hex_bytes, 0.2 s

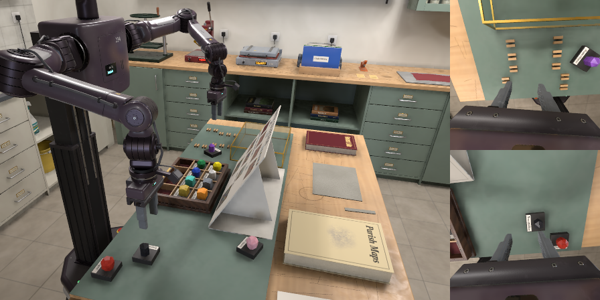R -188 552 698, 0 100 0, -25 0 -97, 50. L -25 550 1443, 0 100 0, -39 0 -92, 50. Base. Camera 673, 1 45 89, 100 -2 0

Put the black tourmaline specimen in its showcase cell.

7FA95D8B68008008008AF7FF8057FE8008008008B0800800800
